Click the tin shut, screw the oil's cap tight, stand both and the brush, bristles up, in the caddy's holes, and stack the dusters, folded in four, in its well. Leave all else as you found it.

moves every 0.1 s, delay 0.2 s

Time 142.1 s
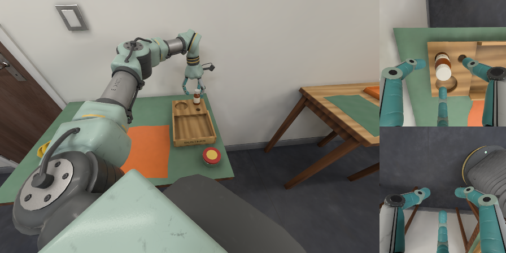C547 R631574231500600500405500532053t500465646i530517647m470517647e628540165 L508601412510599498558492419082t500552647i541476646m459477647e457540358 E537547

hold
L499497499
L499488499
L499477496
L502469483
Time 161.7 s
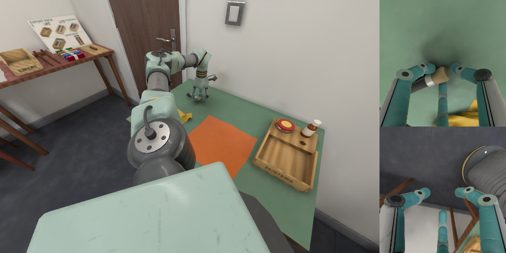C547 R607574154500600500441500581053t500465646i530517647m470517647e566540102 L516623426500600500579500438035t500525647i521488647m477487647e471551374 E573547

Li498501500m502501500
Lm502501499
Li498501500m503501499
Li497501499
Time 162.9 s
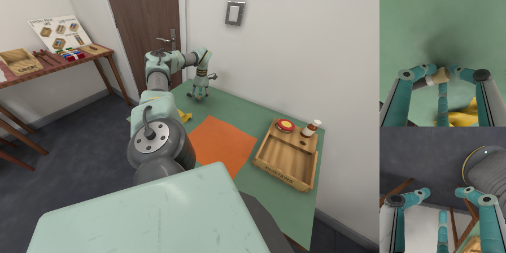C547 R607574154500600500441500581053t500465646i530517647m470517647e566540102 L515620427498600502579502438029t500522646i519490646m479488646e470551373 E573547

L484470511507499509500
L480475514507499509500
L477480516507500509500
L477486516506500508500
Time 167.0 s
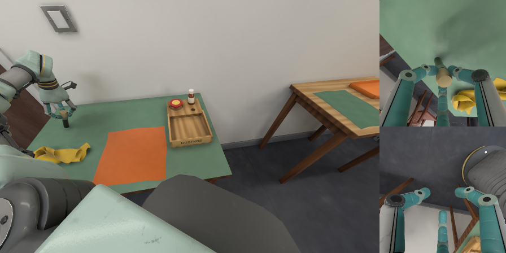C547 R629574259500600500401500511053t500465646i530517647m470517647e639540194 L349606371475597496595525516022t500519645i515491645m483490646e373550304 E525547

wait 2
L501486499
L505475499500500499500
L522467502501499498500
L541466504501498497500
L558469506501496496500
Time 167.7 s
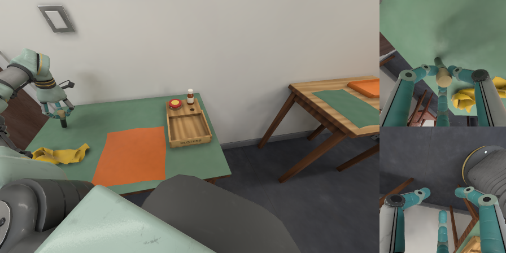C547 R629574260500600500401500510053t500465646i530517647m470517647e640540195 L348604371476597496595525517022t500519645i515491645m483490646e373550304 E525547

L568472507502496496500
L572475507502495495500i486505493m515507492
L574476507502495495500e512486515
L574476506501495494500e514483519
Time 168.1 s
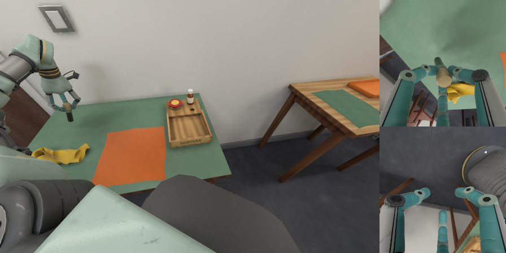C547 R629574260500600500401500510053t500465646i530517647m470517647e640540195 L363594373479598497596521520022t500519645i515491645m483490646e374548305 E525547

L575476507501495494500
L574478506501495494500
L575480507502496495500
L575483507502496494500
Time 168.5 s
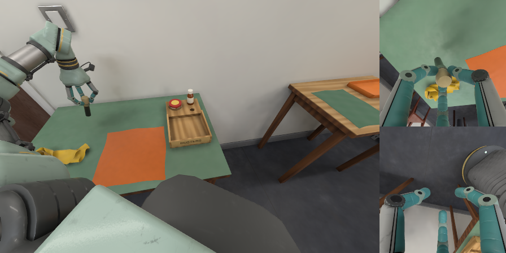C547 R629574260500600500401500510053t500465646i530517647m470517647e640540195 L386587375485599498596515525022t500518645i515491645m483490646e378544310 E525547

L576484507502496494500
L576486507502495494500
L576487507502495494500
L576488507502495494500
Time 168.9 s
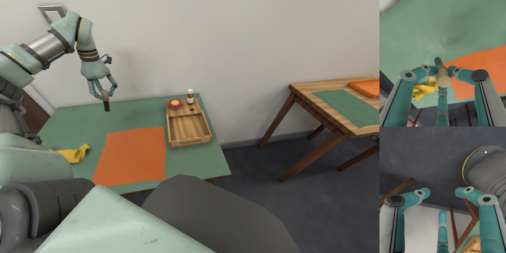C547 R629574260500600500401500510053t500465646i530517647m470517647e639540195 L410582378490600499595510530022t500518645i515490645m483490646e384539317 E525547

L576489507502495494500
L577489507502495494500
L577489508502495494500
L577490508502495494500
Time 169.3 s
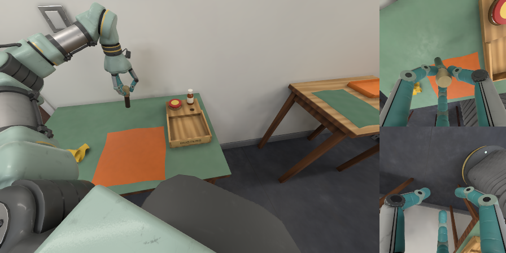C547 R629574260500600500401500510053t500465646i530517647m470517647e639540194 L433578381496600501594503535022t500518645i515490645m483490646e393536326 E525547

L576490508502495494500
L576491507502495494500
L576491507502495493500
L576491507503495493500t500491496m516507491
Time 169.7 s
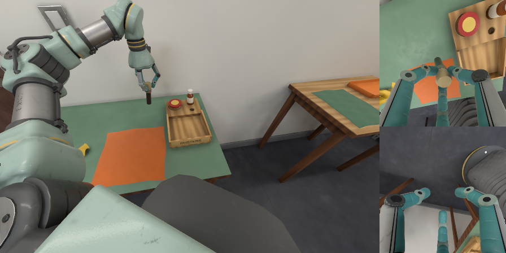C547 R628574260500600500401500510053t500465646i530517647m470517647e639540194 L457576383502600503591497540022t500518645i515490645m483490646e407535335 E525547

L576492507503495493500
L575497507503496494500
L572505507502496494500
L559523506
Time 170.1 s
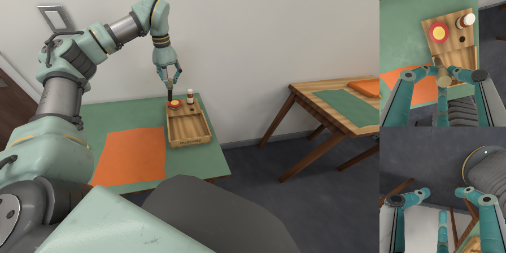C547 R628574259500600500401500510053t500465646i530517647m470517647e639540194 L481573386508600505589490545022t500518645i515490645m483489645e422534342 E525547

L544539504501498497500
L527544502
L515539501
L507524500
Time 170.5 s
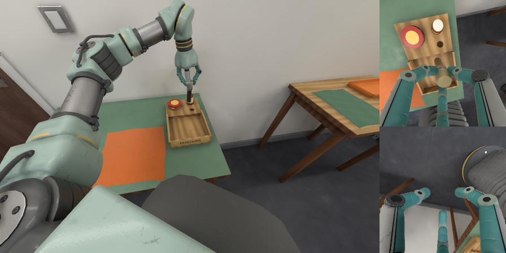C547 R628574259500600500401500510053t500465646i530517647m470517647e639540194 L501578388512599507587486548022t500518645i515490645m483489645e437538347 E525547

hold
hold
L499501499
hold
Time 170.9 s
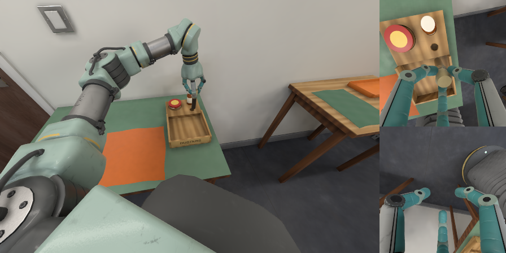C547 R628574259500600500401500510053t500465646i530517647m470517647e639540194 L506588389513599508586485548022t500518645i515490645m483489645e439544347 E525547

hold
hold
hold
L498498500
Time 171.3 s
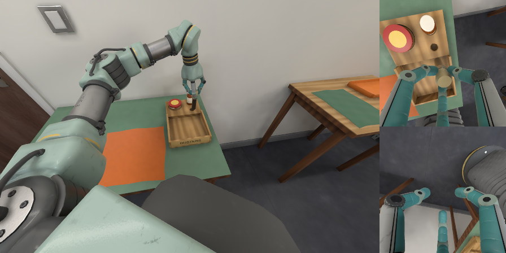C547 R628574259500600500401500510053t500465646i530517647m470517647e639540194 L506589389513599508586485548022t500518645i515490645m483489645e439545348 E525547

L497499500
hold
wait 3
L497504506501500499500
L495509513501500498500
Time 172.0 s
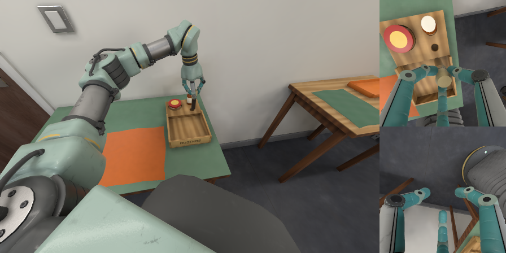C547 R628574259500600500401500510053t500465646i530517647m470517647e639540194 L505589389513599508586485548022t500518645i515490645m483489645e439545348 E525547

L492514520501499497500
L492517521501500496500
L493518518501500497500
L495518512
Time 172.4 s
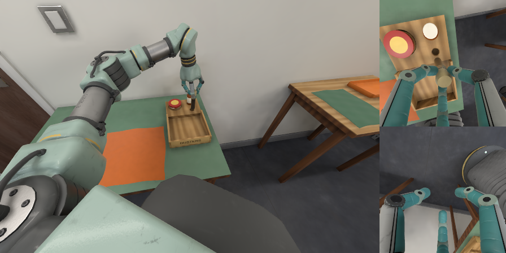C547 R628574259500600500401500510053t500465646i530517647m470517647e639540194 L504592393515598508586483548022t500518645i515490645m483489645e439546348 E525547

L497516506
L498516502
L499515500
L499515499
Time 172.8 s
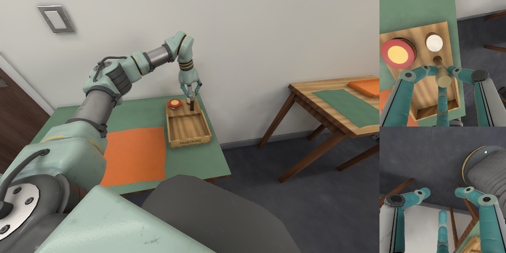C547 R628574259500600500401500510053t500465646i530517647m470517647e639540194 L503598397517598509585481548022t500518645i515490645m483489645e439550348 E525547

L499511499
hold
hold
hold
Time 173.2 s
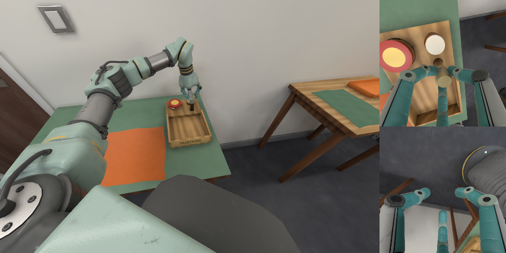C547 R628574259500600500401500510053t500465646i530517647m470517647e639540194 L503602397517598509586481548022t500518645i515490645m483489645e438553348 E525547

hold
hold
L499500499
Lm516506492
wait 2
L499501500t500495498i493503497m508503497
